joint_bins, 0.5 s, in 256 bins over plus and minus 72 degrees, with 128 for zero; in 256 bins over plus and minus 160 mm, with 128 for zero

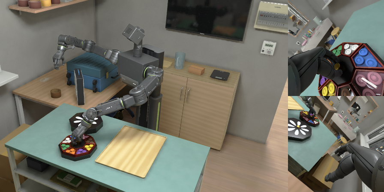R joints 124 88 -98 106 102 -77 -5, 452 -401 301, 1 0 -100, 91 42 0, 70, tips 13 -2 105, 20 80 105, 5 81 106, -8 34 55, -18 33 50. L joints 90 26 -111 65 72 -40 48, 693 149 56, 0 -2 -100, -99 11 -1, 20, tips 12 -24 104, 20 -56 105, 5 -56 105, -8 -36 47, -18 -35 43. Torso joints 697. Base. Camera 1449 1347 1143, -65 -59 -48, -69 72 6

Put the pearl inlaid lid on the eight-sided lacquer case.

128 128 128 128 128 128 128 221 128 128 128 128 128 128 128 128 128 128 128 128 128 128 128 138 132 126 156 118 119 146 92 128 130 128 128 126 128 129 127 128 128 130 132 128 129 131 129 128 128 128
